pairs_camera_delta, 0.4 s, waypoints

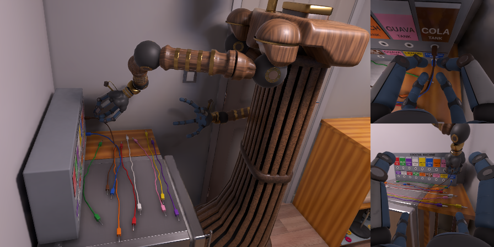R 2 -34 1511, -82 1 -57, -54 31 78, 195, tips 0 -110 179, 109 0 179, 0 109 179, -109 0 179. L -454 -43 1407, -78 62 3, -61 -77 18, 34, tips 0 27 178, 26 -1 179, 0 -26 179, -27 0 179. Base. Camera 810, 10 -89 -45

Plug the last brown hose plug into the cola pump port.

R: position x=+0 y=+0 z=+0 thumb thumb_x=+0 thumb_y=+0 thumb_z=+0 index index_x=+0 index_y=+0 index_z=+0 middle middle_x=+0 middle_y=+0 middle_z=+0 ring ring_x=+0 ring_y=+0 ring_z=+0 | L: position x=+41 y=+13 z=-43 rotation rx=+1.7 ry=-12.4 rz=-7.1 grip=+1 thumb thumb_x=+0 thumb_y=+0 thumb_z=+0 index index_x=+0 index_y=+0 index_z=+0 middle middle_x=+0 middle_y=+0 middle_z=+0 ring ring_x=+0 ring_y=+0 ring_z=+0 | base forward=+0 left=+0 turn_left=+0.0
